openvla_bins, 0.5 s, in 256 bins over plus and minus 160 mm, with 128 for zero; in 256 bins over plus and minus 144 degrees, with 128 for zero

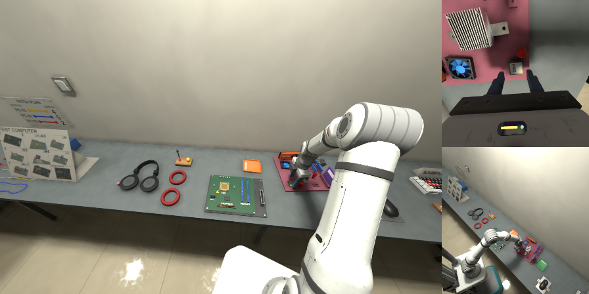R 394 176 798, 0 73 68, 1 68 -73, 48. Head 24 43. Camera 735, 0 -73 -68

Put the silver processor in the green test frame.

132 134 134 128 128 128 111 128 128
